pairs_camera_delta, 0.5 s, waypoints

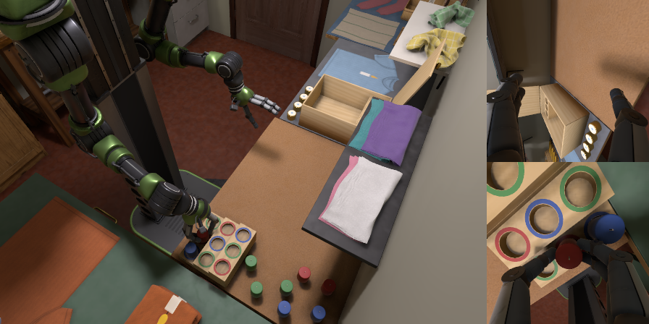R -134 239 1108, 10 73 68, -89 37 -26, 30, tips 0 -24 145, 12 22 146, -12 24 146. L 81 -166 1245, 72 66 18, -46 27 84, 126, tips 0 75 145, 12 -75 147, -12 -74 147. Base. Camera 1909, -1 -59 -81

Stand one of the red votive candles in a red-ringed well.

R: position x=+0 y=+0 z=+0 grip=+11 thumb thumb_x=+0 thumb_y=-7 thumb_z=+0 index index_x=+0 index_y=+8 index_z=+0 middle middle_x=+0 middle_y=+7 middle_z=+0 | L: rotation rx=-0.1 ry=+0.0 rz=+0.0 thumb thumb_x=+0 thumb_y=+0 thumb_z=+0 index index_x=+0 index_y=+0 index_z=+0 middle middle_x=+0 middle_y=+0 middle_z=-1
